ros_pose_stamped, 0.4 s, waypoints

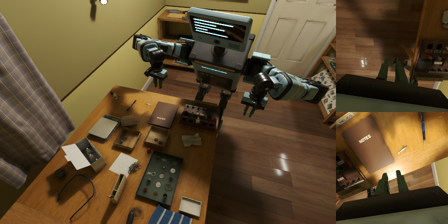R 447 -280 160, 0 -1 -100, -3 -100 1, 24. L 440 278 163, 0 0 -100, 0 -100 0, 19. Base. Camera 1201 190 843, -61 -32 -72, -46 89 0
right_pose: {position: {x: 0.4468, y: -0.2799, z: 0.1603}, orientation: {x: 1.000, y: -0.017, z: 0.001, w: 0.003}}
right_gripper: {position: 0.0239}
left_pose: {position: {x: 0.4399, y: 0.2777, z: 0.1631}, orientation: {x: -1.000, y: -0.002, z: -0.002, w: 0.002}}
left_gripper: {position: 0.0187}
base: {forward: 0.0000, left: 0.0000, turn_left: 0.000}

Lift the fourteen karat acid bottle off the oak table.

right_pose: {position: {x: 0.4909, y: -0.4215, z: 0.1326}, orientation: {x: 0.972, y: -0.237, z: 0.002, w: 0.001}}
left_pose: {position: {x: 0.4399, y: 0.2774, z: 0.1632}, orientation: {x: -1.000, y: -0.002, z: -0.002, w: 0.002}}
